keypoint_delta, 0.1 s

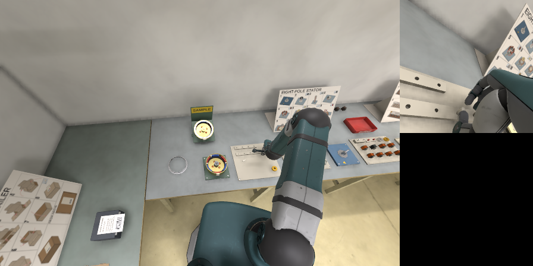R 415 930 511, 3 100 6, 42 -6 91, 6, tips 18 32 106, 18 62 108, 6 43 74. Base. Head 14 55. Camera 1758, 0 82 57, 100 0 0

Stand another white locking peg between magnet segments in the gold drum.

R500503499502500506498500498t500500500i500500500m500500500 B500500500
